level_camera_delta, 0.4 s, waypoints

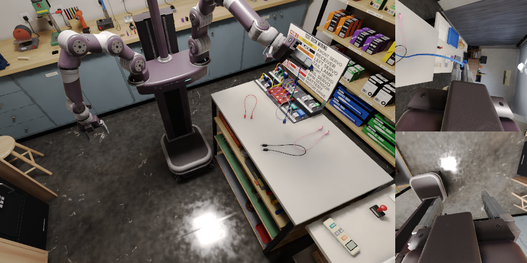R -613 857 701, 0 100 0, -93 0 -36, 94. L 374 488 691, 76 40 -51, 14 -87 -46, 8. Base. Camera 978, -6 78 63, 100 8 0

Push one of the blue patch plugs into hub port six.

R499500501500500500500 L447561559518503512492 B500500500
